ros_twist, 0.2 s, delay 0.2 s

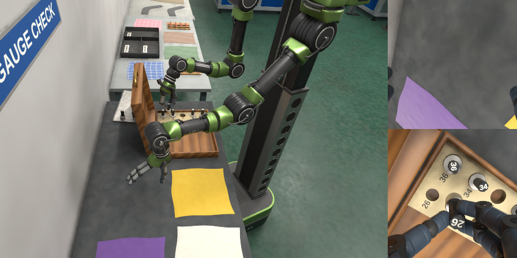R 459 -207 136, -3 -1 -100, -94 -34 3, 5, tips 0 -10 144, 12 14 146, -12 11 146. L 727 221 135, 48 0 -88, -88 0 -48, 126, tips 0 75 145, 12 -74 147, -12 -74 147. Base. Camera 919 875 1015, -38 -65 -66, -89 45 7

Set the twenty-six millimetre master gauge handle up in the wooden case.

right_twist: {linear: {x: 0.019, y: 0.014, z: -0.093}, angular: {x: 0.00, y: 0.00, z: 0.00}}
right_gripper: {position: 0.000}
right_thumb: {thumb_x: 0.000, thumb_y: 0.000, thumb_z: 0.000}
right_index: {index_x: 0.000, index_y: 0.000, index_z: 0.000}
right_middle: {middle_x: 0.000, middle_y: 0.000, middle_z: 0.000}
left_twist: {linear: {x: 0.000, y: 0.000, z: 0.000}, angular: {x: 0.00, y: 0.00, z: 0.00}}
left_gripper: {position: 0.126}
left_thumb: {thumb_x: 0.000, thumb_y: 0.000, thumb_z: 0.000}
left_index: {index_x: 0.000, index_y: 0.000, index_z: 0.000}
left_middle: {middle_x: 0.000, middle_y: 0.000, middle_z: 0.000}
cmd_vel: {linear: {x: 0.000, y: 0.000}, angular: {z: 0.00}}
